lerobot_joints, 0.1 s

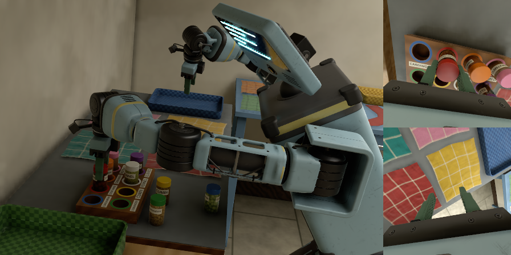R joints 157 70 -105 109 -91 115 -136, 449 -461 230, 2 -35 -94, -18 -92 34, 54. L joints 125 7 -91 55 -88 91 -132, 640 55 86, 2 1 -100, -1 -100 -1, 41. Torso joints 339. Base. Camera 329 1273 720, 5 -93 -35, -99 -9 11
{"right_j1.pos": 156.7, "right_j2.pos": 69.8, "right_j3.pos": -104.9, "right_j4.pos": 108.8, "right_j5.pos": -91.1, "right_j6.pos": 114.6, "right_j7.pos": -136.4, "right_grip.pos": 49, "left_j1.pos": 124.7, "left_j2.pos": 6.9, "left_j3.pos": -91.2, "left_j4.pos": 55.0, "left_j5.pos": -88.1, "left_j6.pos": 90.6, "left_j7.pos": -132.5, "left_grip.pos": 38, "t1.pos": 339.2, "forward.pos": 0.0, "left.pos": 0.0, "turn_left.pos": 0.0}

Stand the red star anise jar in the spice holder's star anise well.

{"right_j1.pos": 156.7, "right_j2.pos": 69.8, "right_j3.pos": -104.9, "right_j4.pos": 108.8, "right_j5.pos": -91.1, "right_j6.pos": 114.6, "right_j7.pos": -136.4, "right_grip.pos": 49, "left_j1.pos": 124.1, "left_j2.pos": 6.9, "left_j3.pos": -91.4, "left_j4.pos": 55.1, "left_j5.pos": -88.4, "left_j6.pos": 90.0, "left_j7.pos": -132.4, "left_grip.pos": 33, "t1.pos": 339.2, "forward.pos": 0.0, "left.pos": 0.0, "turn_left.pos": 0.0}
